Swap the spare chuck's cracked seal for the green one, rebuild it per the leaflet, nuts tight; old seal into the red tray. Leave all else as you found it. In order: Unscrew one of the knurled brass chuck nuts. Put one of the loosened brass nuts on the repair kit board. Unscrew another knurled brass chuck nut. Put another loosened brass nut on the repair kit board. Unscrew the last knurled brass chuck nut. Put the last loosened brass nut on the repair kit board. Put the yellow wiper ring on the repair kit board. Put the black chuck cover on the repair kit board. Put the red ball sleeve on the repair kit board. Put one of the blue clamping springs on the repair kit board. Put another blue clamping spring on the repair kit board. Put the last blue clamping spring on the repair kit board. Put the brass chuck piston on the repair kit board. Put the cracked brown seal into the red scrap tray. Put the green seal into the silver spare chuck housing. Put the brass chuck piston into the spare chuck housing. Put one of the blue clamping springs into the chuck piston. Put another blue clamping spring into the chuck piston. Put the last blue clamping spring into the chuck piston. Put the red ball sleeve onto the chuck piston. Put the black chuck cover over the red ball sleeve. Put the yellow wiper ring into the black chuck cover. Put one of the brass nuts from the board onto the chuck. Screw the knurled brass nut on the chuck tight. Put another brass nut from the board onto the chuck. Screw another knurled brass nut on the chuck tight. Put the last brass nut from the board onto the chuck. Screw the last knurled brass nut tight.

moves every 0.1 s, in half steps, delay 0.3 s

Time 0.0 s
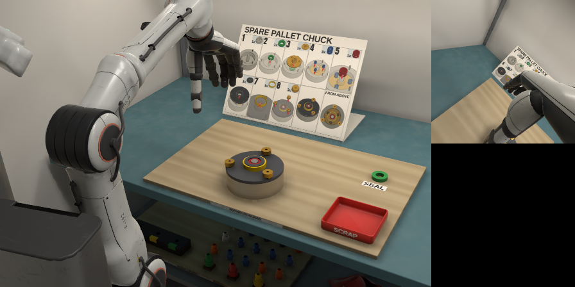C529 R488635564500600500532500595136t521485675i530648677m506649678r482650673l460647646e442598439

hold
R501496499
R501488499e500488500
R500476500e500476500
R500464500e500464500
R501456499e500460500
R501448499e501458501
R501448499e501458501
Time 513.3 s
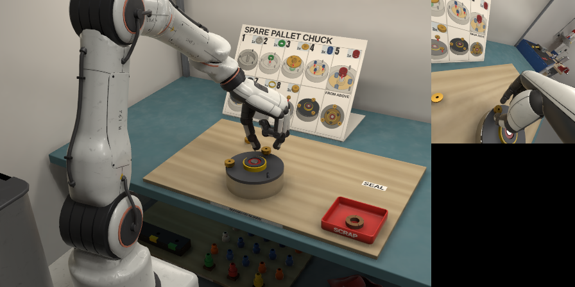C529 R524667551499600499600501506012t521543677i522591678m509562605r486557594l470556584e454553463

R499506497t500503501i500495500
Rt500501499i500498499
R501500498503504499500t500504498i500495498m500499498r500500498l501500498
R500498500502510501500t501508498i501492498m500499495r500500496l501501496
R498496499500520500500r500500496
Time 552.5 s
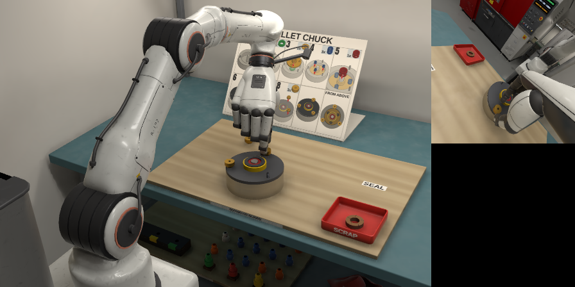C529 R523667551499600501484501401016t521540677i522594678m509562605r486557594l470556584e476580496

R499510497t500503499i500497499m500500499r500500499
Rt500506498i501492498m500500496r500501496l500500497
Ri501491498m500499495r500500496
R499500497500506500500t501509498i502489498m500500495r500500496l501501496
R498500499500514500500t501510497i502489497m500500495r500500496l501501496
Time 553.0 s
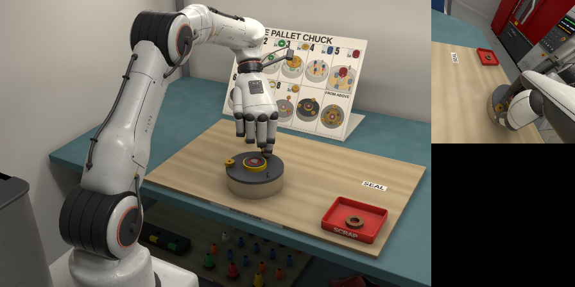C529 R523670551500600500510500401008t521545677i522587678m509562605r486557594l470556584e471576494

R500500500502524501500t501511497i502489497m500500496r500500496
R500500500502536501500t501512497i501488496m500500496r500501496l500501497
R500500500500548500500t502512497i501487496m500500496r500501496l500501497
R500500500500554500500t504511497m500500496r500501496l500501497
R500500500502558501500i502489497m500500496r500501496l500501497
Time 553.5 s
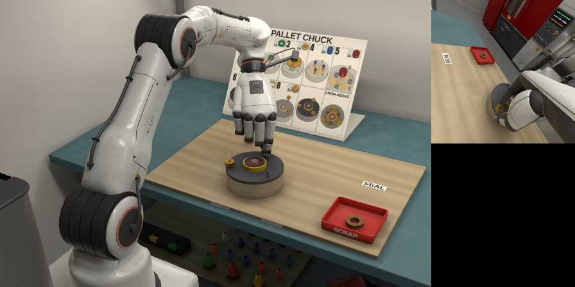C529 R523670551500600500496500400007t520546676i523586678m509562597r486557587l470557578e473577495

R503500499502560501500t505509498m500500496l500501497
R503498499502560501500i502490497m500501496r499502498l500501498
R504498497502560501500t507508498i501490497r499502498
R506498497502560501500i501491497
R507498495502560501500r500502499
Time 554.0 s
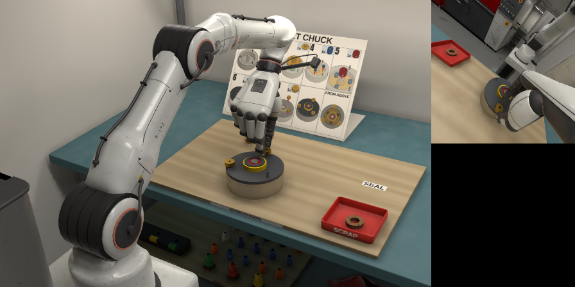C529 R522670551500600499447500415006t518547676i523586678m509563591r486558581l469559573e481584497

R505498496503554499500t507509498
R505498496503548499500t507511497i501488496
R503498495504538500500t509514497i502486496
R504498493504528502500i502487496
R504498493502520501500
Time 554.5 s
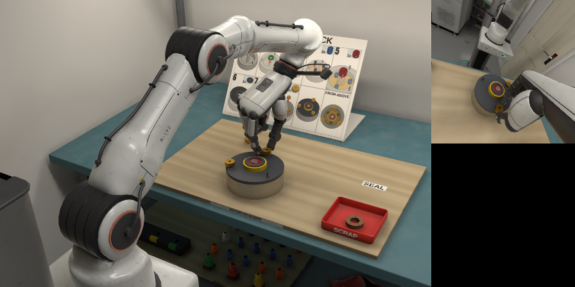C529 R523670552500600499411500454007t518546676i523585678m509564589r486561580l469559573e487585494

R504498493501516498500t510513497i501489497
R504498493501514498500t510510497i501491497
R503498490500514500500t509508498i500493498
R503498490502510501500t508506499i501495499
R501498494i501494498
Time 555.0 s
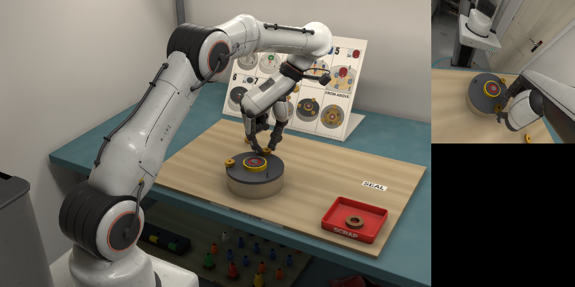C529 R523670552500600500403500474005t518547676i522584678m509563589r486561580l469559573e488582490

Rt506508498i501493498
Rt505507498
R499498497t506509498
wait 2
Rt505508498
hold
Rt502504499i500497499
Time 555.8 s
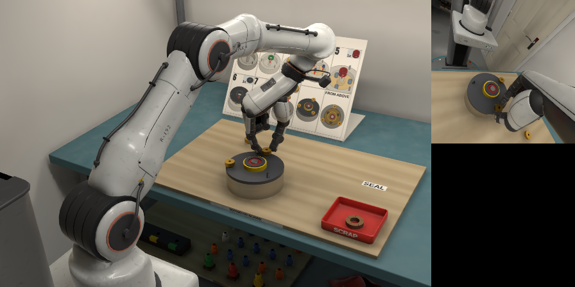C529 R523670552500600500402500479007t521545676i522585678m509563589r486561580l469559573e489581488

R501500494t500501500i500500501
Rt500499500i500501500
Rt501498500i500501500
R500500496t501498500i500502499
Rt501497500i500503500
Rt500492500i499510500m500499506r500497504l501498503
Rt500494500i499511500r500496505l501496505
Ri499511500m500499511r500497509l501498507
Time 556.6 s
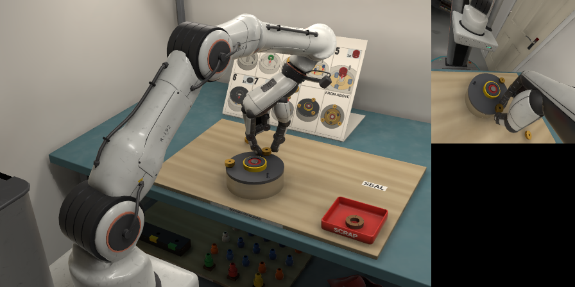C529 R523670552500600500402500480011t521543677i522588678m509564589r486561580l469559573e489581488

Ri500505500r500499507l500499505
Ri500499500m499501505r500500506
Ri500497500m499500503l500500502
Ri500496500m500500503r500500503l501500502
Ri500496500m500500503r500500503l501500502
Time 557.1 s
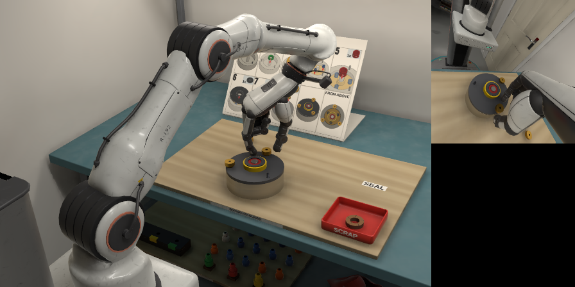C529 R524670552500600500402500480023t521536677i521601678m509562601r486557589l469556580e489581488

R499492497m500500503l501500503
R499482497
R498472499500496500500i499500500
R498464499500488500500
R498468499498478499500
R498478499498468499500
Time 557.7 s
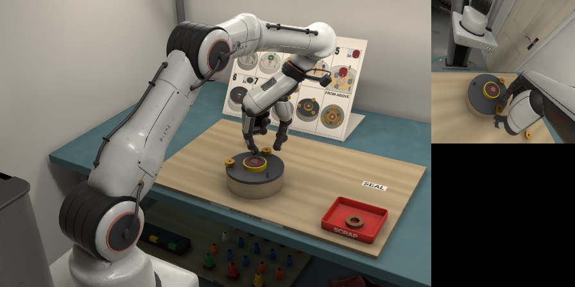C529 R523669551500600500402500480021t521536677i522596678m509562605r486557594l470556584e488581488

R498492499498462499500
R498498499498460499500
R498500499498454499500
R498500499498444499500
R497500501497436501500
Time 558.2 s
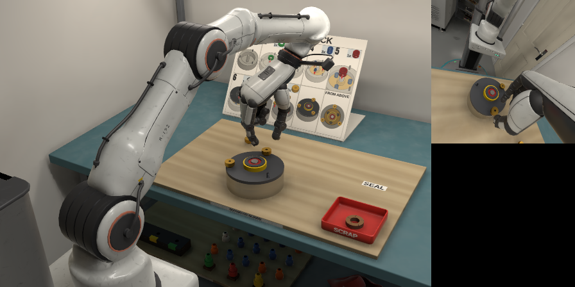C529 R523662551500600501410500457021t521536677i521597678m509562605r486557594l470556584e487582491

R494500506497430501500
R493502512498430499500
R492500518499432497500
R490500526496432498500
R491498534496432498500
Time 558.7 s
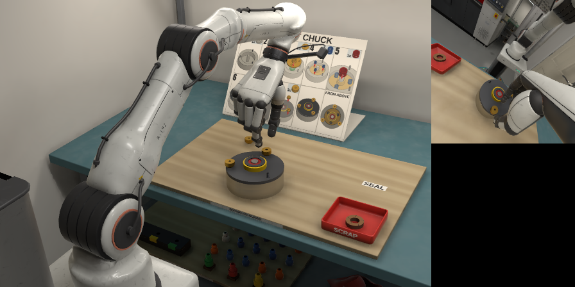C529 R523662552499600501445501417021t521536677i521597678m509562605r486557594l470556584e482584496

R489498540499434497500
R487498543501434498500i501500500
R488498546501436498500
R490498547501438498500
R488498546501436498500i499500500
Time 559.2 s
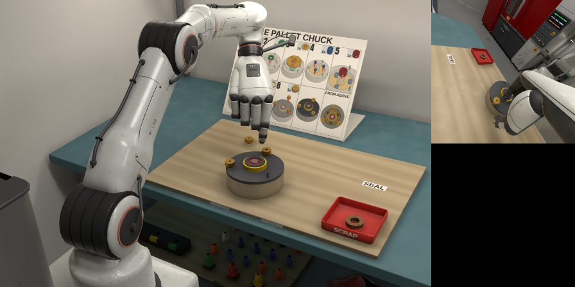C529 R521662560499600500506500400021t521536677i521597678m509562605r486557594l470556584e472582500

R488498546501436498500
R488496546503438499500
R490498547503436499500
R490496547503436499500
R488498546503438499500
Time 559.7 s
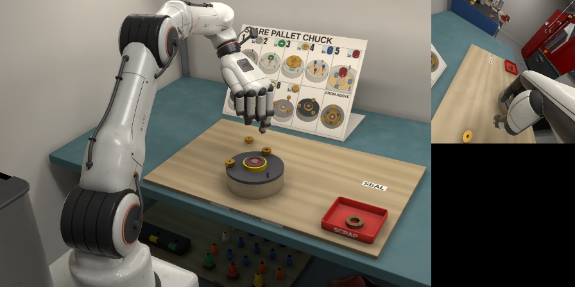C529 R518662573500600499561499421022t521536677i522597678m509562605r486557594l470556584e463578500

R489510544503440499500
R491528541504444500500
R493548533504454500500
R495562518504472500500
R497560505504488500500
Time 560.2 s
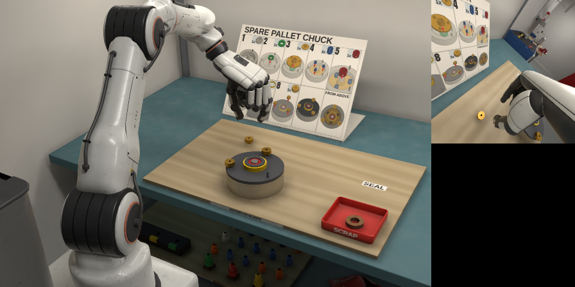C529 R515663586500600498595500468022t521536677i521597678m509562605r486557594l470556584e458572496

R500542500
R501522498
R499510497
hold
hold
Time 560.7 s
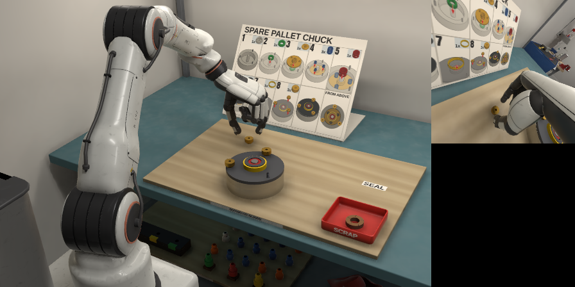C529 R514677592500600499600500492022t521536677i521597678m509562605r486557594l470556584e458573496

hold
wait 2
R504500497
R504504497500498500500
R504508497
R502508496
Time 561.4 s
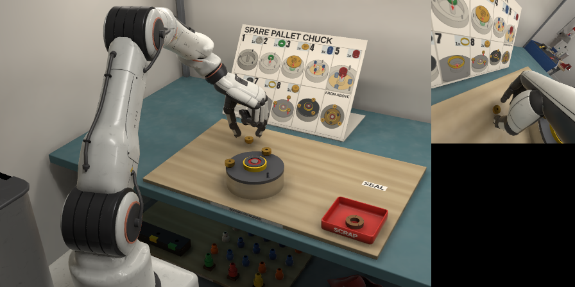C529 R514679592500600500600500491022t521536677i521597678m509562605r486557594l470556584e458573497

R501508498
R499508497
R499510497
R499508497
R501506498
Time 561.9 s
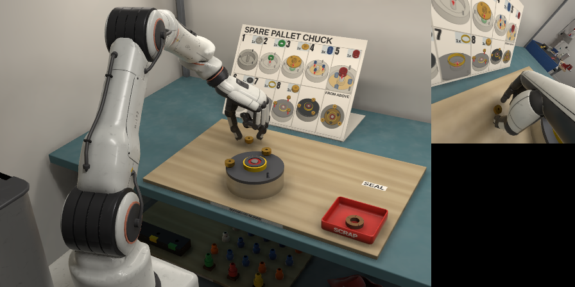C529 R514681592500600500600500492022t521536677i521597678m509562605r486557594l470556584e458574497

R501506498
R501506498
R499498497
hold
hold
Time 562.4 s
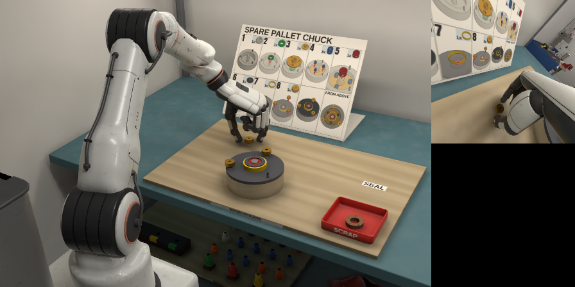C529 R514684592500600500600500492022t521536677i521597678m509562605r486557594l470556584e458575498

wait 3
Rt501501500i500497499
Rt501507500i500494500
Rt500511500i500492500
Rt500501500i500499500
Rt500505499i500494499m500500498r500500498l500500498
Rt501508498i501490498m500499495r500500496l501500496
Rt501510498i501490498m500500495r500500496
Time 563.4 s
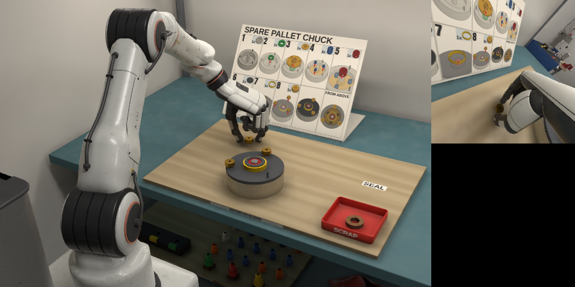C529 R514684592500600500600500492013t521542677i522592678m509562605r486557594l470556584e458575498

Rm500500495r500500496l501501496
Rt500508498i501493498m500500495r500500496l501501496
Rr500500496
Rm500500496r500501496l500501497
Rm500500496r499501496l500501497
